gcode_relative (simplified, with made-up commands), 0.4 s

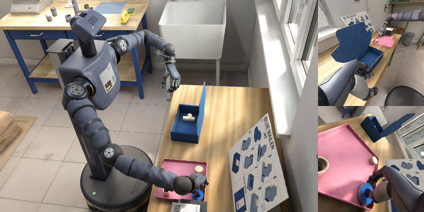R 663 -336 803, 27 2 -96, 1 100 3, 12, tips 15 35 124, 24 62 125, 6 61 125, -10 40 66, -21 39 59. L 364 185 941, -33 -40 -85, -85 52 9, 32, tips 15 -23 124, 21 -70 125, 4 -71 126, -12 -71 122, -27 -73 109. Base. Camera 820 -1061 1961, -29 70 -65, 95 31 -9

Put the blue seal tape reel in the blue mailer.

T1 G91 G1 X0.0 Y0.0 Z0.0 A0.0 B0.0 C0.0 S0.0
T1 M100 (thumb) 0.2 6.8 -2.2
T1 M100 (index) -0.7 -6.2 -1.2
T1 M100 (middle) -0.9 -2.5 -2.1
T1 M100 (ring) -0.2 0.0 -1.3
T1 M100 (little) -0.2 0.0 -1.3
T2 G91 G1 X0.0 Y0.0 Z0.0 A0.0 B0.0 C0.0 S32.2
